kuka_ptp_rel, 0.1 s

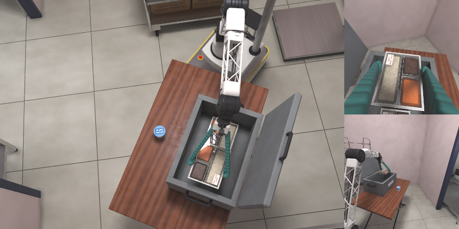R joints -32 19 82 -13 42 22, 972 487 1067, 59 18 -79, 29 -96 0, 171. Torso joints 171. Camera 1313 634 2920, -24 -25 -94, -61 79 -5

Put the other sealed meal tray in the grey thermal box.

PTP_REL {A1 -0.04, A2 0.08, A3 1.45, A4 -0.48, A5 -1.51, A6 0.64}
GRIP(151.6)
